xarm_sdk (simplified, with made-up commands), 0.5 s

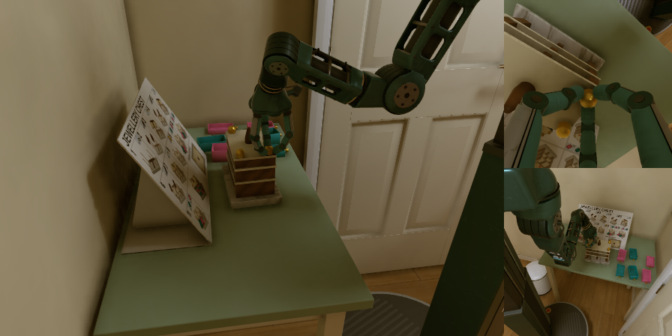R 305 317 952, -1 0 -100, -94 34 1, 16, tips 0 -14 152, 14 8 152, -16 9 152. Base. Camera -321 776 1331, 73 -48 -49, -55 -83 -1
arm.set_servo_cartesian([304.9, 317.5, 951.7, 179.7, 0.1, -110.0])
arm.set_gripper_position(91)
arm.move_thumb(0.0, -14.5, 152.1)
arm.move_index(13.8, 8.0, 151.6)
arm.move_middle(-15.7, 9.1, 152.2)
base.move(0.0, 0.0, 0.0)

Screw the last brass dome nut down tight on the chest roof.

arm.set_servo_cartesian([306.4, 319.1, 954.2, 179.8, 0.1, -82.0])
arm.set_gripper_position(132)
arm.move_thumb(0.0, -18.7, 152.6)
arm.move_index(16.9, 9.6, 152.0)
arm.move_middle(-19.7, 10.6, 152.4)
base.move(-0.1, 0.0, 0.0)
